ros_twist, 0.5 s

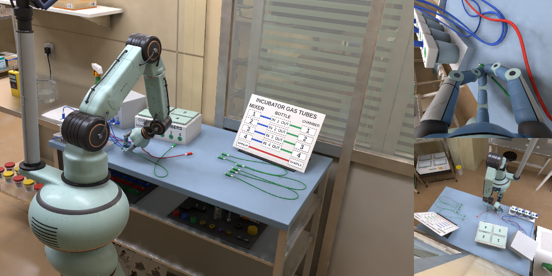R 389 166 36, 0 76 -65, 0 -65 -76, 1, tips 0 -3 144, 11 4 145, -10 4 146. Base. Camera -963 -968 897, 80 43 -42, 49 -87 5

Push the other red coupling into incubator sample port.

twist: {linear: {x: -0.019, y: -0.011, z: -0.024}, angular: {x: 0.00, y: -0.01, z: 0.10}}
gripper: {position: 0.000}
thumb: {thumb_x: 0.000, thumb_y: -0.008, thumb_z: 0.001}
index: {index_x: 0.007, index_y: 0.003, index_z: 0.003}
middle: {middle_x: -0.007, middle_y: 0.004, middle_z: 0.002}
cmd_vel: {linear: {x: 0.000, y: 0.000}, angular: {z: 0.000}}
